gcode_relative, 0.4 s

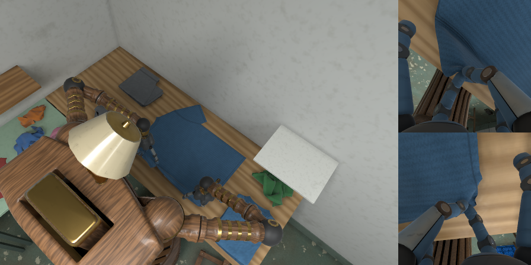R 401 -227 854, -2 0 -100, -82 -57 1, 0, tips 0 -3 178, 115 0 177, 1 9 178, -115 0 177. L 382 249 925, -14 1 -99, 99 -1 -14, 0, tips 0 7 178, 116 0 177, 0 -11 179, -116 0 177. Base. Camera -34 -431 2520, 41 27 -87, 63 -77 6

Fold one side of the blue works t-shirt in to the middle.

T1 G91 G1 X-19.5 Y-3.9 Z-20.4 A0.0 B-0.4 C2.1 S0.0
